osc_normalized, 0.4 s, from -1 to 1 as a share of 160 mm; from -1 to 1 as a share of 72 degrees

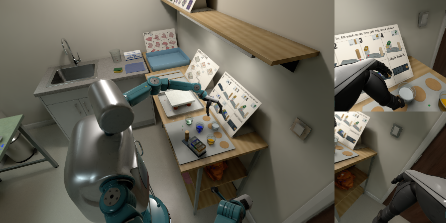R 495 -293 1027, 0 28 -96, 100 2 0, 71, tips 15 -12 123, 16 105 124, 6 43 74. L 678 261 1029, -2 -53 -85, -100 4 0, 73, tips 15 -3 125, 21 -91 126, 4 -90 125. Base. Camera 183 -503 1832, 16 73 -66, 96 -26 -6

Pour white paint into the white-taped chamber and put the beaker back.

[0.000, 0.000, 0.000, 0.000, 0.000, 0.000, -0.47, 0.000, 0.000, 0.000, 0.000, 0.000, 0.000, 0.000, 0.000, 0.000, -0.012, -0.171, -0.252, 0.000, 0.000, 0.000, -0.52, 0.000, 0.000, 0.000, 0.000, 0.000, 0.000, 0.000, 0.000, 0.000, 0.000, 0.000, 0.000]
